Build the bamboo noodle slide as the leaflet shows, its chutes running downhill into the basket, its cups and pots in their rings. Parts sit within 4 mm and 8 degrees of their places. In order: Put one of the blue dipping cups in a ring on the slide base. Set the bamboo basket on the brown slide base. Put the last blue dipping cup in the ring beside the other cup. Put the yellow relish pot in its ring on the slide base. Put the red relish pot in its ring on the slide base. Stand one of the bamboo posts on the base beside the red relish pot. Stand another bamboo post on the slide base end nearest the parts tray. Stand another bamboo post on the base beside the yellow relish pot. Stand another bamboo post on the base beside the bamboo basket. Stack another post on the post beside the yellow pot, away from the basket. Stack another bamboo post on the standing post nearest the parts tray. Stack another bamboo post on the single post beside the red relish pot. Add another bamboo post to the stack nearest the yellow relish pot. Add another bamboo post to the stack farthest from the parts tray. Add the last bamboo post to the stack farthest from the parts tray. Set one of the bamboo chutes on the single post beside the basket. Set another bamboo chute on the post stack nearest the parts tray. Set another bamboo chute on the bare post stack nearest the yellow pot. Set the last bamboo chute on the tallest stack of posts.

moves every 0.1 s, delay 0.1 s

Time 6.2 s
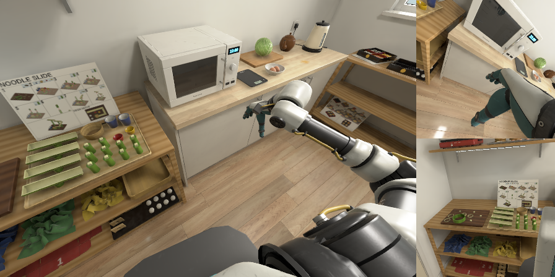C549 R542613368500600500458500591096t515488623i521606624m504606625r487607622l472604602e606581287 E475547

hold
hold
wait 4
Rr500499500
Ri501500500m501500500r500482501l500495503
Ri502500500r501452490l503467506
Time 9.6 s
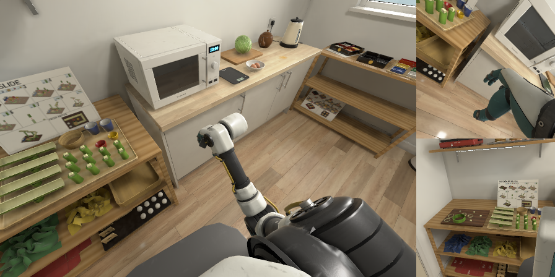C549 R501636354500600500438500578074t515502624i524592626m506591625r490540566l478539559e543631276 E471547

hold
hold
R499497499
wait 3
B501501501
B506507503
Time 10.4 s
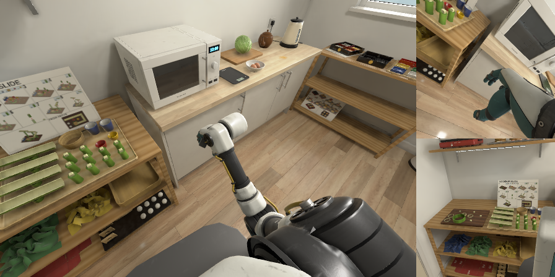C549 R501636354500600500438500578074t515502624i524592626m506591625r490540566l478539559e543631276 E471547

B513515505
B521523508
B528531512
B534538515
B538544516
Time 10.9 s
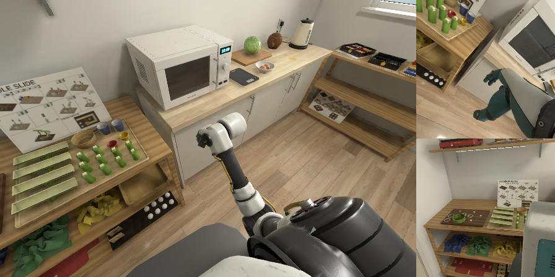C549 R500636355500600500438500578074t515502624i524592626m506591625r490540566l478539559e543631276 E471547

B542548518
R499499499 B544550519
B546553520
B546553520
B545552520
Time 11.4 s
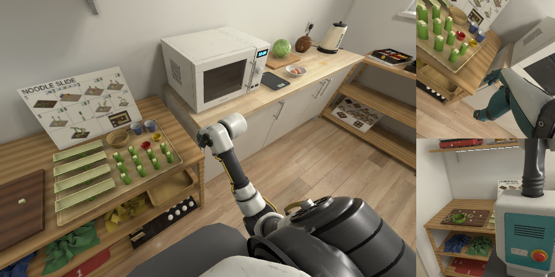C549 R500636354500600500438500578074t515502624i524592626m506591625r490540566l478539559e546631275 E471547

B543549519
B539544517
B535539515
B529533513
B522525510
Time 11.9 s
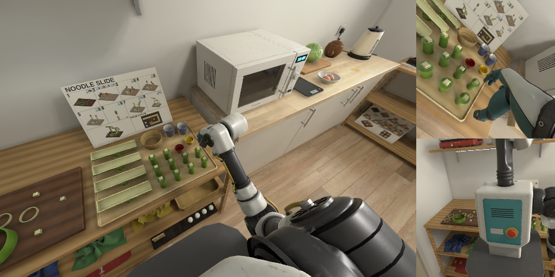C549 R502636354501600500438501578074t515502624i524592626m506591625r490540566l478539559e547631275 E471547

B516518507
B508509503
hold
hold
hold
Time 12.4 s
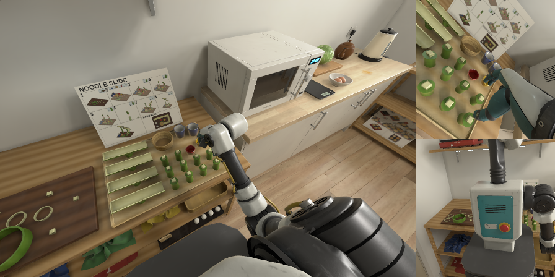C549 R501636354500600500438500578074t515502624i524592626m506591625r490540566l478539559e544631276 E471547

hold
hold
hold
hold
hold
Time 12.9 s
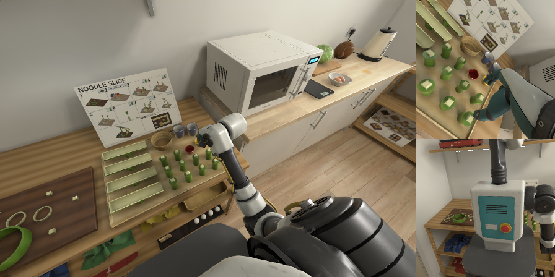C549 R501636354500600500438500578074t515502624i524592626m506591625r490540566l478539559e543631276 E471547

R499498500
R496496505500499500500
R493495512500498500500
R489496522500497500500
R484498531500496500500
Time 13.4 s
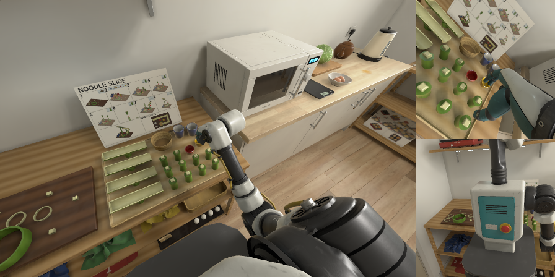C549 R499635358500600500437500577074t515502624i524592626m506591625r490540566l478539559e541630279 E471547

R479499541500495500500
R475500548501494500500
R473500552501493500500
R474501551501493500500
R478500545501494500500
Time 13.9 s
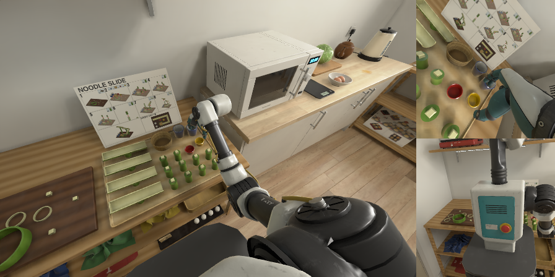C549 R488636380500600499429501571074t515502624i524592626m506591625r490540566l478539559e530622295 E471547

R482499537501496501500
R487499525501497501500
R491499517501498500500
R495499508
R497498502
